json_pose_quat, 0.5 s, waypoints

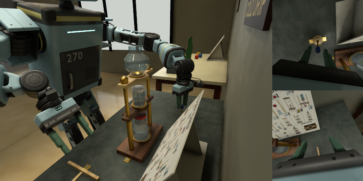R 416 -343 222, 64 0 -77, -1 -100 -1, 74. L 593 167 121, 0 0 -100, -39 -92 0, 40. Base. Camera 760 -548 519, -49 78 -39, 86 50 -7
{"right": {"position": [0.416, -0.343, 0.222], "rotation": [0.003, -0.940, 0.007, -0.341], "gripper": 0.074}, "left": {"position": [0.593, 0.167, 0.121], "rotation": [0.002, 0.980, -0.198, 0.002], "gripper": 0.040}, "base": [0.000, 0.000, 0.000]}

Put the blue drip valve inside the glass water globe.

{"left": {"position": [0.594, 0.166, 0.120], "rotation": [0.002, 0.980, -0.199, 0.003], "gripper": 0.000}}
